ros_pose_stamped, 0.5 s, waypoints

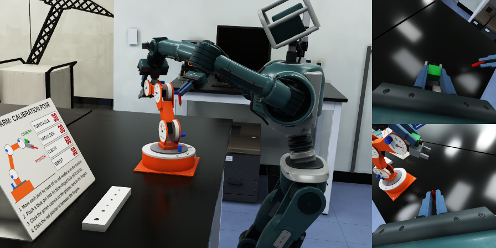R 469 -206 204, 57 58 -58, 71 -70 0, 11. L 583 -46 260, 32 -53 -78, -86 -51 -1, 29. Base. Camera 198 1745 546, 12 -96 -24, -99 -13 4
right_pose: {position: {x: 0.4689, y: -0.2062, z: 0.2039}, orientation: {x: -0.819, y: -0.346, z: -0.423, w: 0.176}}
right_gripper: {position: 0.0105}
left_pose: {position: {x: 0.5827, y: -0.0462, z: 0.2596}, orientation: {x: 0.819, y: -0.468, z: 0.289, w: 0.159}}
left_gripper: {position: 0.0287}
base: {forward: 0.0000, left: 0.0000, turn_left: 0.000}

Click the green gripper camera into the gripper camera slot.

right_pose: {position: {x: 0.4689, y: -0.2061, z: 0.2040}, orientation: {x: -0.819, y: -0.346, z: -0.424, w: 0.176}}
right_gripper: {position: 0.0004}
left_pose: {position: {x: 0.5818, y: -0.0422, z: 0.2576}, orientation: {x: 0.819, y: -0.468, z: 0.290, w: 0.161}}
left_gripper: {position: 0.0000}
